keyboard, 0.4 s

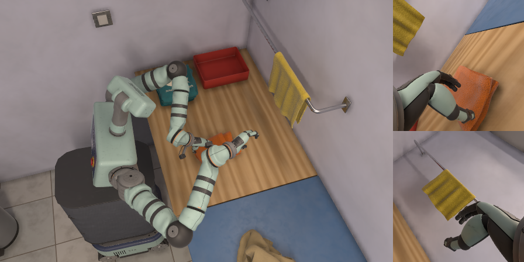R 204 1144 755, 54 76 36, 61 -65 45, 44, tips 12 11 105, 18 68 105, 4 68 105. L 21 1401 875, 8 99 13, -96 11 -24, 55, tips 13 -5 105, 18 -73 105, 4 -73 105. Base. Camera 2265, 0 82 57, 100 0 0

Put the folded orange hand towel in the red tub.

R> d16 r32 w10 i4 e8 l6 x1 thumb 0 1 -1 index 0 -2 0 L> a2 f15 q1
